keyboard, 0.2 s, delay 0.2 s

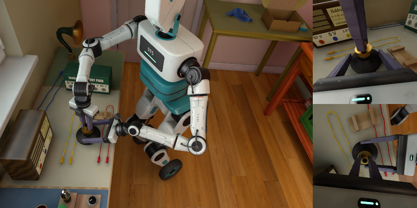R -240 1004 743, 0 100 0, 90 0 -43, 25. L -235 1052 743, -91 40 14, 15 1 99, 100. Base. Camera 1081, 8 73 68, 99 -11 0

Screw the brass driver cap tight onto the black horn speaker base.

R> e23 x10 L> x1
